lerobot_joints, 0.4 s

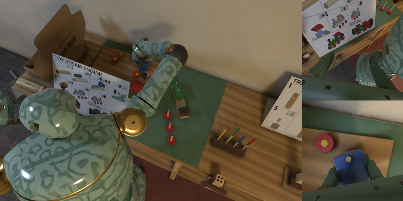R joints -47 121 27 95 -103 51 43, 533 -459 37, 23 -9 -97, -41 -91 -1, 50. L joints 77 69 -57 134 -86 76 -56, 369 143 218, -5 -71 -70, -100 7 0, 84. Torso joints 242. Base. Camera -233 -185 1131, 42 -18 -89, -40 -91 -1
{"right_j1.pos": -47.3, "right_j2.pos": 120.9, "right_j3.pos": 26.5, "right_j4.pos": 95.1, "right_j5.pos": -103.0, "right_j6.pos": 51.1, "right_j7.pos": 42.6, "right_grip.pos": 45, "left_j1.pos": 77.4, "left_j2.pos": 69.4, "left_j3.pos": -56.5, "left_j4.pos": 134.0, "left_j5.pos": -86.1, "left_j6.pos": 76.2, "left_j7.pos": -56.3, "left_grip.pos": 76, "t1.pos": 241.9, "forward.pos": 0.0, "left.pos": 0.0, "turn_left.pos": 0.0}

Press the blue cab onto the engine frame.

{"right_j1.pos": -36.5, "right_j2.pos": 114.0, "right_j3.pos": 21.6, "right_j4.pos": 97.7, "right_j5.pos": -102.4, "right_j6.pos": 55.9, "right_j7.pos": 28.5, "right_grip.pos": 36, "left_j1.pos": 77.4, "left_j2.pos": 69.4, "left_j3.pos": -56.5, "left_j4.pos": 134.1, "left_j5.pos": -86.2, "left_j6.pos": 76.2, "left_j7.pos": -56.1, "left_grip.pos": 76, "t1.pos": 241.9, "forward.pos": 0.0, "left.pos": 0.0, "turn_left.pos": 0.0}
